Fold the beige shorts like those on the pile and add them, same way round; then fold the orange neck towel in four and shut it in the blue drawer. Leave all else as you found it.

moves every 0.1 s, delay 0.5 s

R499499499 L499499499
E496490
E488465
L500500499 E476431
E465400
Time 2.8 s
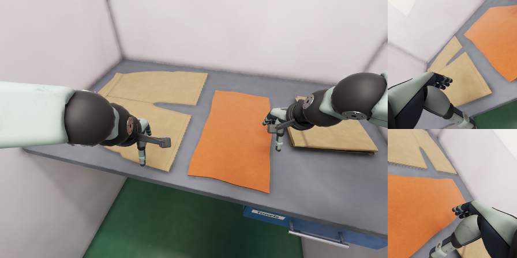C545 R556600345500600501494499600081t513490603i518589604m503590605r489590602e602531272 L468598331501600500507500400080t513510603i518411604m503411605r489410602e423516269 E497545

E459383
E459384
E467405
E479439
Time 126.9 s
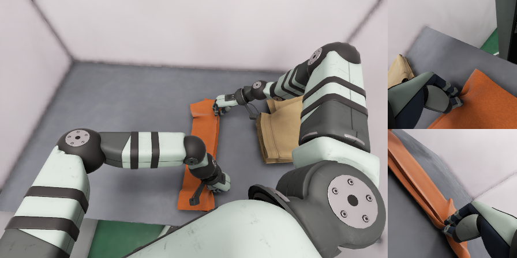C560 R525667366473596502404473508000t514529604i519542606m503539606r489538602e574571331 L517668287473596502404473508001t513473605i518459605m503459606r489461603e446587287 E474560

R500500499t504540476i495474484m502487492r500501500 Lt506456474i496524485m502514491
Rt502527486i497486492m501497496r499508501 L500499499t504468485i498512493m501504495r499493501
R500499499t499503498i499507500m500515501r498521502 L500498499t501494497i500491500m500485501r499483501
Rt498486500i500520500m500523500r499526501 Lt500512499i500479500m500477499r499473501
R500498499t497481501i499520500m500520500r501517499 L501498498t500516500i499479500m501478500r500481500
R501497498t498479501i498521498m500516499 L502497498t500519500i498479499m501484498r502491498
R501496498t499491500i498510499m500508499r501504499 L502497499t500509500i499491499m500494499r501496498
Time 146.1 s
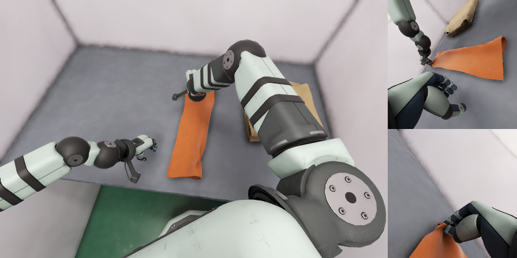C560 R495663407496591542489458590000t511531603i518541605m504541605r489538602e529573334 L461658315500600500444500417032t512483604i518438605m503438605r490437602e393591255 E474560

R498499509 B488498503
R499499507500501500500 B489498503
R499499507 B490499502
R498499506 B492499502
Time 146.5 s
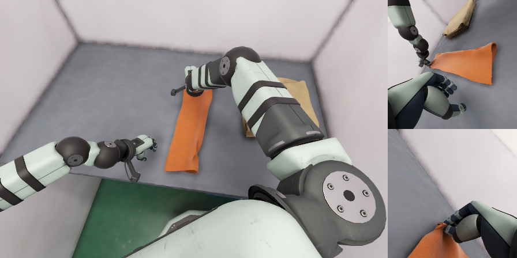C560 R493663412496591542491458590000t511531603i518541605m504541605r489538602e527576333 L461657315500600500444500417032t512483604i518438605m503438605r490437602e392591256 E474560

R498499505 B493499502
R498498504 B494499502
R500499502 B495499501
R501499501 B497500500
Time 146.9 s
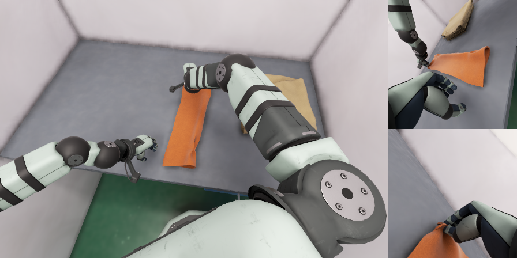C560 R492663416496591542491458590000t511531603i518541605m504541605r489538602e525580332 L461657315500600500444500417032t512483604i518438605m503438605r490437602e392591255 E474560

hold
R500499500
hold
hold
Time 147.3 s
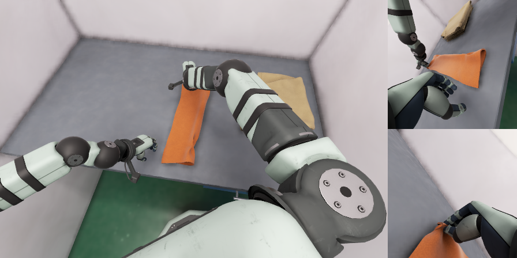C560 R491663419496591542492458590000t511531603i518541605m504541605r489538602e524583331 L461658315500600500444500417032t512483604i518438605m503438605r490437602e392591255 E474560

hold
R501498498 L503499499500498500500
L506500500500497500500
L509502501500495500500
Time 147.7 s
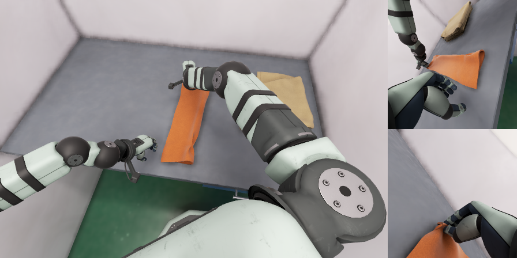C560 R491663420496591542492458590000t511531603i518541605m504541605r489538602e524584331 L461657315500600500444500417032t512483604i518438605m503438605r490437602e392591255 E474560

L510503502500493500500
L512505502500491500500
L512506502500490500500
L512508502500490500500
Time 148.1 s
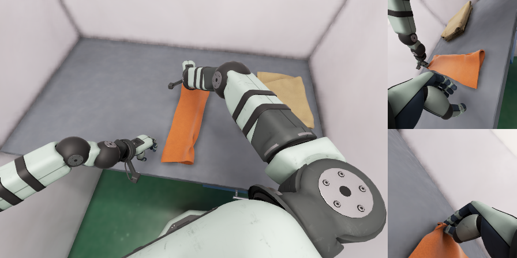C560 R491663420496591542492458590000t511531603i518541605m504541605r489538602e524584331 L461657315500600500445500416032t512483604i518438605m503438605r490437602e393591256 E474560

L511509502500491501500
L510510501500491501500
L509510501501492500500
L508513501501493500500e510515502
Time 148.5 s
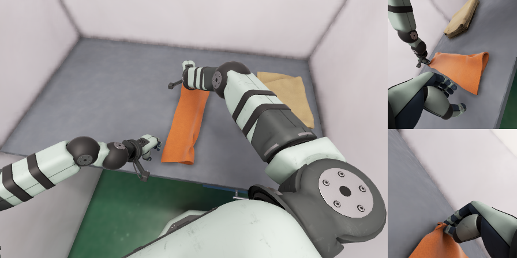C560 R491663420496591542492458590000t511531603i518541605m504541605r489538602e524584331 L465659316500600500453500412032t512483604i518438605m503438605r490437602e396592259 E474560

L506514501501494500500
L504512500
L501508500
L501506499500499500500
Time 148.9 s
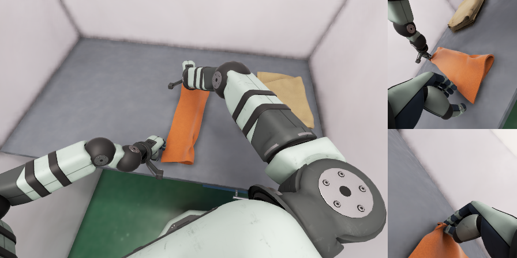C560 R491663420496591542492458590000t511531603i518541605m504541605r489538602e524584331 L470663317500600500466500406032t512483604i518438605m503438605r490437602e401596264 E474560

L500505498
L500503499
L500503499
hold
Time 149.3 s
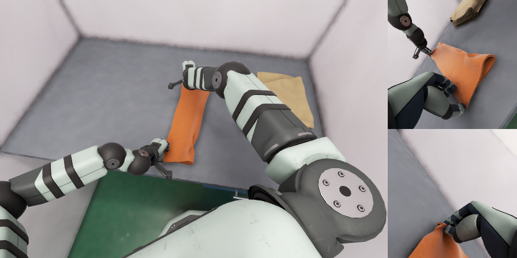C560 R491663420496591542492458590000t511531603i518541605m504541605r489538602e524584331 L472668318500600501474501404032t512483604i518438605m503438605r490437602e404601264 E474560

Li500499501
hold
Li500498501
Lt500498500i500500501m500501500r500502500
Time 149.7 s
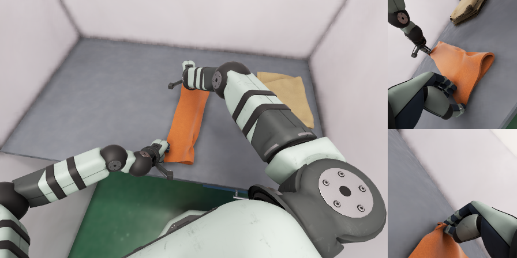C560 R491663420496591542492458590000t511531603i518541605m504541605r489538602e524584331 L472670318500600501475501403032t512483604i518439605m503438605r490437602e405602264 E474560

Lt500495500i500504500m500504500r500505500
L500503499i500505500r500505500
L500503500t500496500i500506500m500504500r500505500
Lt500496500m500504500r500505500
L500503499i500505500m500504500r500505500
Lt500496500i500506499m500504500r500505500
L500503498t500496500i500506499m500504500r500505500
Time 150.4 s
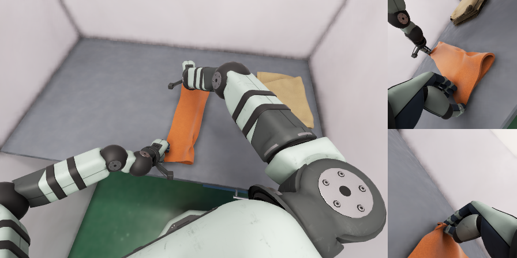C560 R491663420496591542492458590000t511531603i518541605m504541605r489538602e523584331 L472670318500600501475501403030t512482604i517440605m503439605r490439602e405602264 E474560

L500503498t500496500i500506500m500504500r500505500
L500503499t500496500i500501500m500504500r500505500
L500503499t500495500i500499500m500505500r500505500
Lt500495500m500505500r500505500
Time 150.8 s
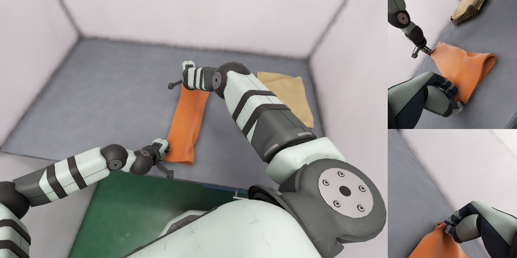C560 R491663420496591542492458590000t511531603i518541605m504541605r489538602e523584331 L473670319500600501475501403021t512478604i517444606m504444605r490445602e405602264 E474560

L500503498t500495500m500505500r500505500
L500503498t500494500m500505500r500506500
Lt500494500m500505500r500506500
Lt500493499m500505499
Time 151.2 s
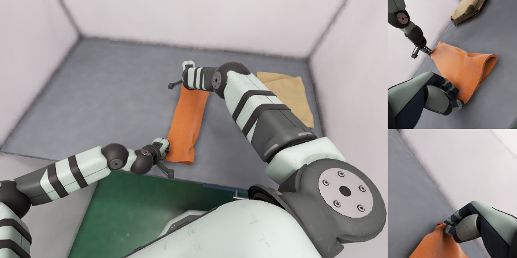C560 R491663420496591542492458590000t511531603i518541605m504541605r489538602e523584331 L473670319500600501475501403013t512474605i517448606m504449605r490451602e405602265 E474560

Lt500492499m500506499
Lt500492499m500506499
Lt500497499m500504499
Lt501481493i500509498m501507497r500497500
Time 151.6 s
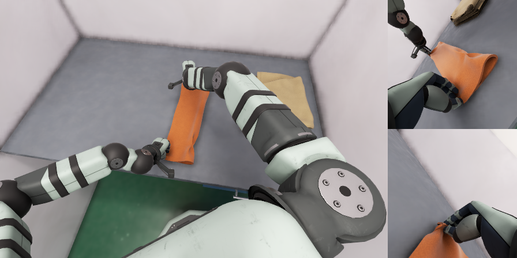C560 R491663420496591542492457590000t511531603i518541605m504541605r489538602e524584331 L473670320500600501475501403007t513471605i517447605m503454605r490457603e406602265 E474560

L499502498t504466482i500518494m501511494r500498500
Lt506457471i499524489m501515491
L500501498m502515491
L500499498t505466475m501508495
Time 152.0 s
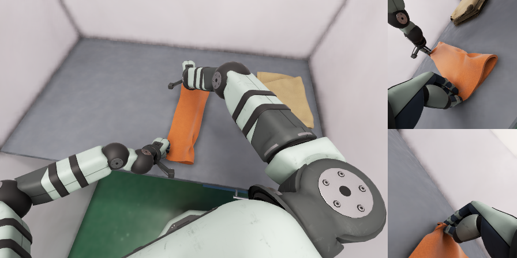C560 R491663420496591542492458590000t511531603i518541605m504541605r489538602e523584331 L473670320500600501475501403003t513467606i517447605m503456606r490461602e406602265 E474560

L500497498t505469477
L500495498
L501492499500502500500
L503490500500503500500
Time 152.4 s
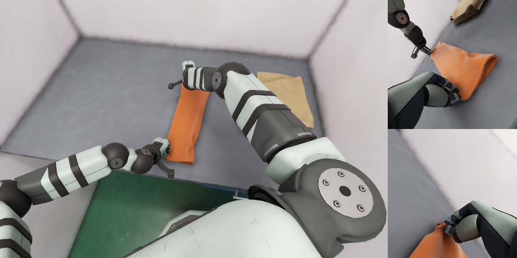C560 R491663420496591542492458590000t511531603i518541605m504541605r489538602e523584331 L473670320500600501475501403000t514458603i518450605m503463603r490460602e406601265 E474560

L503490500500503500500
L504490499500503500500
L504490499500503500500e501498502
L503491499500503500500
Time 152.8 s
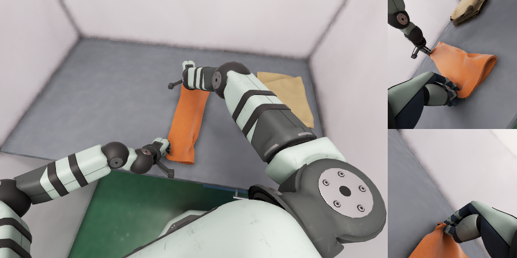C560 R491663420496591542492458590000t511531603i518541605m504541605r489538602e524584331 L473669319500600500475500403000t513453601i520448605m504469599r490460602e406601266 E474560

L502495499
hold
hold
hold
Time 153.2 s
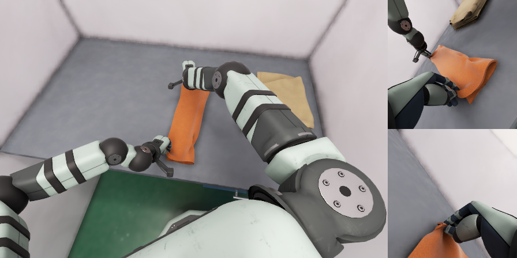C560 R491663420496591542492458590000t511531603i518541605m504541605r489538602e524584331 L474665319500600500470500404000t513452601i520448605m504469599r490460602e405598267 E474560

R502496498 L501496499500501500500
R505492498500501500500 L503493499
R508488498 L505489499500501500500
R510485498500501500500 L506487499500502500500
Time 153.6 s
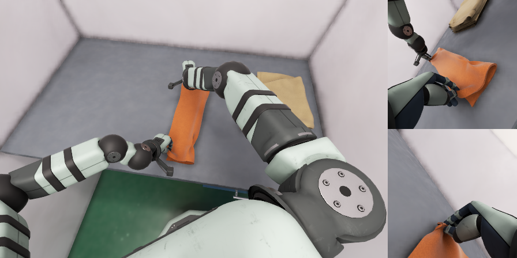C560 R491663420496591542492458590000t511531603i518541605m504541605r489538602e524584331 L475663319500600500468500405000t513452601i520448605m504469599r490460602e406598267 E474560

R512482498500502500500 L507485499
R513482498500502500500 L508484498500502500500
R514482498500502500500 L510483498500502501500
R514483498500502500500 L510484498500502501500e509493509
R515484497500503500500 L511485498500502500500e507495507
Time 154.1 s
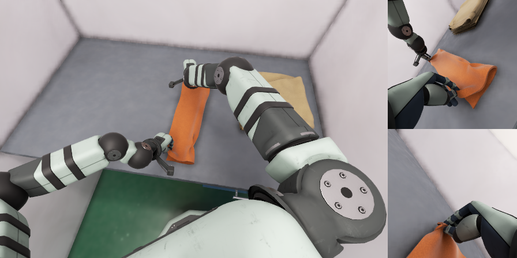C560 R492660420497591542492458590000t511531603i518541605m504541605r489538602e525580332 L476661319500600500467500406000t513452601i520448605m504469599r490460602e406597268 E474560

R515485497 L511486497499503500500
R516485497500502500500 L511486497500503500500
R516487497500502500500 L512487497500503500500
R518488497500503500500 L513487497500503500500
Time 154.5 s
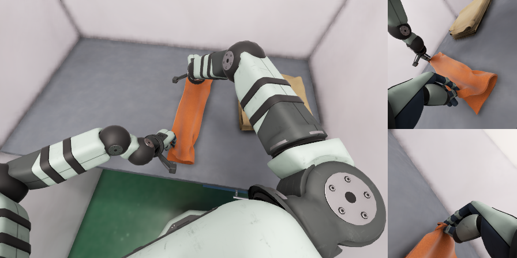C560 R498654419498591542495458590000t511531603i518541605m504541605r489538602e529572334 L480654319500600500464500407000t513452601i520448605m504469599r490460602e408592272 E474560

R518488497500503500500 L513488497500503500500
R518488497500503500500 L514488497500503500500
R518489496500503500500 L514489497500503500500
R519490496500503500500 L515489497500503500500
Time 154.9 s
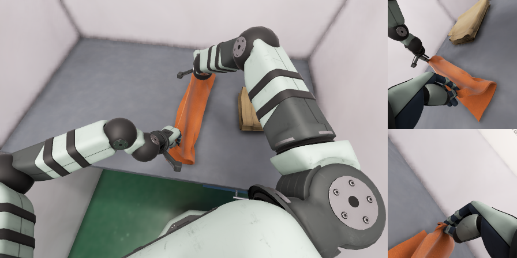C560 R504648419499591542498458591000t511531603i518541605m504541605r489538602e533565334 L484649319500600500461500408000t513452601i520448605m504469599r490460602e412590275 E474560

R519491496500502500500 L515490496500503500500e512499506
R518491497500502500500 L515492496e513500506
R515493496500502500500 L513494497500502500500
R511495497 L509495498
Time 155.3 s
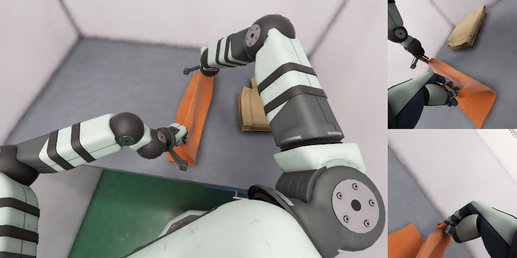C560 R511643418501591542501458591000t511531603i518541605m504541605r489538602e538559334 L490644318500600500457500410000t513452601i520448605m504469599r490460602e416586278 E474560

R507496498 L505496498
R503498498500501500500 L502497498
R501499498 L500498498500501500500
L500499498
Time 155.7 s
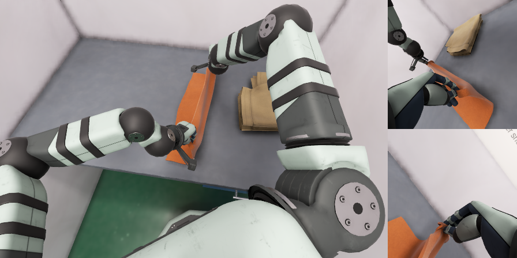C560 R519640417502591542505458591000t511531603i518541605m504541605r489538602e544555334 L496640318500600500453500412000t513452601i520448605m504469599r490460602e421584281 E474560

hold
hold
hold
R499498498
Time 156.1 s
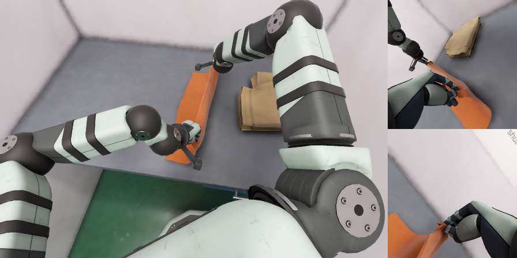C560 R523638417502591542506458591000t511531603i518541605m504541605r489538602e546553334 L499638318500600500452500412000t513452601i520448605m504469599r490460602e423583283 E474560

hold
hold
R500498498
hold
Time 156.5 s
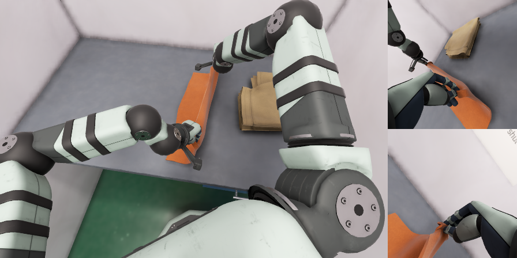C560 R523638417503591542506458591000t511531603i518541605m504541605r489538602e546553333 L499638317500600500451500413000t513452601i520448605m504469599r490460602e423583283 E474560

hold
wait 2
R499502499 L499502499
R499506499 L499506499
R499510499 L499510499500499500500
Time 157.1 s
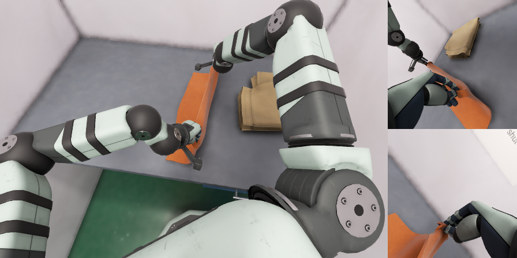C560 R523638417503591542506458591000t511531603i518541605m504541605r489538602e546553333 L499638317500600500451500413000t513452601i520448605m504469599r490460602e423583283 E474560

R499512500 L499512500
R497513500 L499514500500499500500
R496513500 L497514500500498500500
R493512501 L494513500501498500500
R490511501 L491512501501498499500
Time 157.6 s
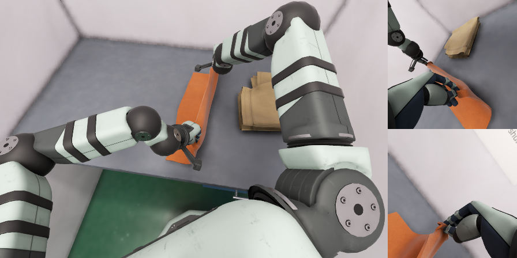C560 R523640417503591542506458591000t511531603i518541605m504541605r489538602e545554334 L499640318500600500452500413000t513452601i520448605m504469599r490460602e423584283 E474560

R487510501 L487511501500497499500
R484509502 L485510502500497500500e488510492
R483508502499500500500 L484510502500498500500
R484509502 L484510502500498500500
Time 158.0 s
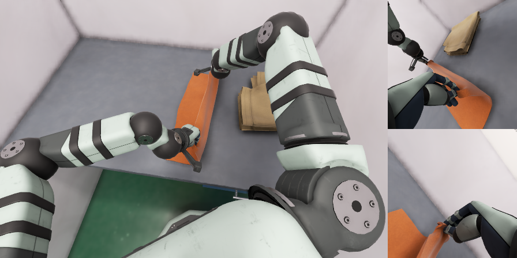C560 R522646418502591542507458591000t511531603i518541605m504541605r489538602e543559335 L498646318499600500454499411000t513452601i520448605m504469599r490460602e423587282 E474560

R485509502 L485510502500497500500
R485510502 L486511502500497500500
R486509502500500500500 L487511502500497500500
R486510502 L487511502501497500500
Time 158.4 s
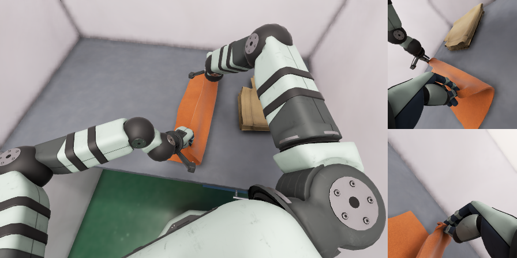C560 R516651419502591542506458591000t511531603i518541605m504541605r489538602e539565335 L493651319500600500457500410000t513452601i520448605m504469599r490460602e419590279 E474560

R487510502499500500500 L487511502501498500500
R487511501 L487512502500497500500
R488510502 L489512502500497500500
R489512501 L490512501500497500500e494510492
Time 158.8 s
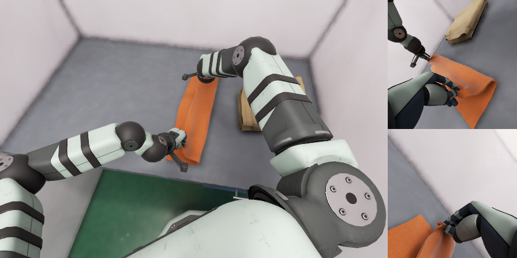C560 R510655420502591541506459591000t511531603i518540605m504541605r489538602e534571335 L487656321500600499461499408000t513452601i520448605m504469599r490460602e415593276 E474560

R491511501499500500500 L492511501e496509493
R494509500 L494510500
R496506500499500500500 L496508500501499500500
R498505499 L498506500
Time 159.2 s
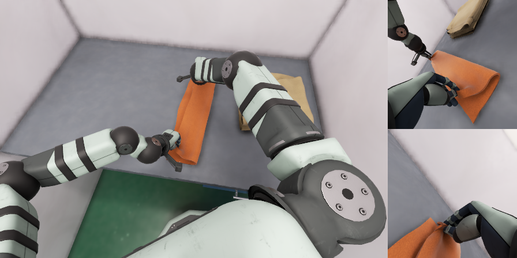C560 R504660422502592539506461592000t511531603i518540605m504541605r489538602e529579333 L482661322500600500465500406000t513452601i520448605m504469599r490460602e411595273 E474560

hold
hold
hold
hold
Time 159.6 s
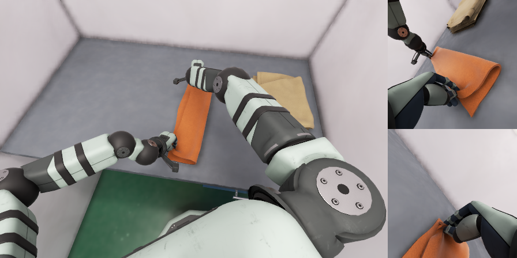C560 R501665423502592538506462592000t511531603i518540605m504541605r489538602e524588330 L479666323500600500467500406000t513452601i520448605m504469599r490460602e410598270 E474560

R500497498 L499497499
R499495498 L498495498
R498492499 L498493498
R497490499 L497492498
R495490499 L495492499
R494491499 L494493499
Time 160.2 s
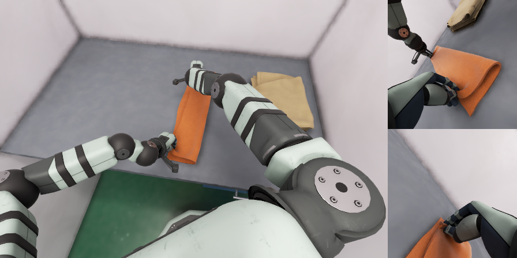C560 R500666423502593538506462592000t511531603i518540605m504541605r489538602e523591329 L478667323500600500467500406000t513452601i520448605m504469599r490460602e409599270 E474560

R493494499 L494495500
R492497499 L493498500
R492499499 L493499500
R493498499 L493499500
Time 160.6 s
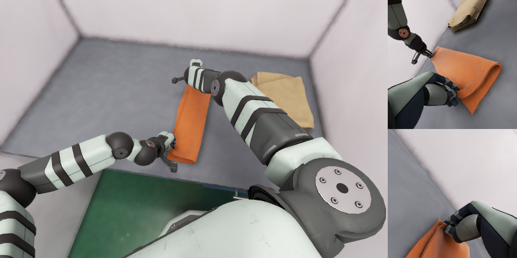C560 R499664423502593538506462592000t511531603i518540605m504541605r489538602e523589330 L477665323500600500467500406000t513452601i520448605m504469599r490460602e409598270 E474560

R496498498 L494499500
R497498497 L496500499
L498500499
hold
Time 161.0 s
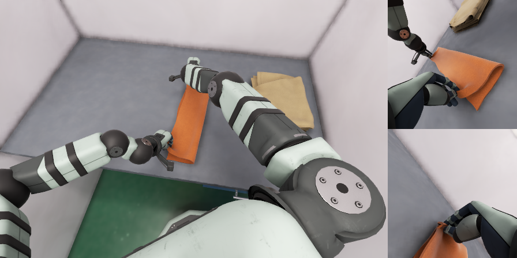C560 R496662424502593538506462592000t511531603i518540605m504541605r489538602e521590329 L475663323500600500467500406000t513452601i520448605m504469599r490460602e407596269 E474560

R502497497
hold
hold
hold
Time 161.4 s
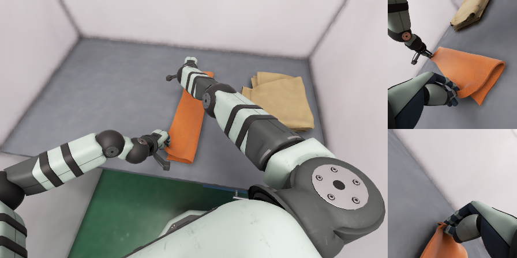C560 R494662425502593538506462592000t511531603i518540605m504541605r489538602e518597325 L472663323500600500467500406000t513452601i520448605m504469599r490460602e405595268 E474560

L501499499
hold
hold
R503498496 L502499498
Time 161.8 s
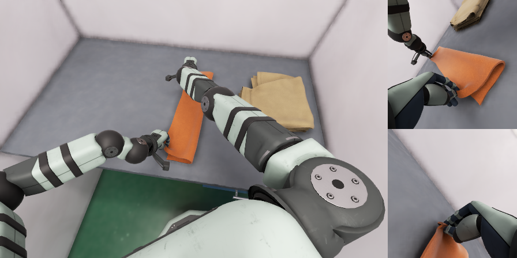C560 R493662425502593538506462592000t511531603i518540605m504541605r489538602e517598324 L472663323500600500467500406000t513452601i520448605m504469599r490460602e405595268 E474560

R505498496500501500500 L504499497
R508498495 L507500497
R509500494500501500500 L508501497
R509499495500502500500 L507502497
R508502495 L507503497
R507503495499502500500 L506504497e505506501
R506504495 L504505497e504506500
